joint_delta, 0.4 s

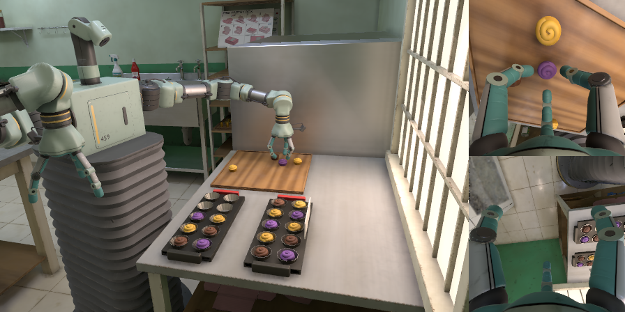R joints 114 69 -87 129 -114 131 127, 331 -320 279, 0 0 -100, 37 93 0, 142, tips 0 -82 147, 71 41 147, -71 41 147. L joints 74 76 -83 74 -121 96 -54, 432 603 58, 0 0 -100, 92 -38 0, 50, tips 0 33 146, 29 -16 147, -29 -16 146. Torso joints 338. Base. Camera 1075 -744 623, -52 78 -35, 84 54 -5

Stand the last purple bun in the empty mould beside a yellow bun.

L470492502488517461511501t500500500i500500500m500500500 B500500500
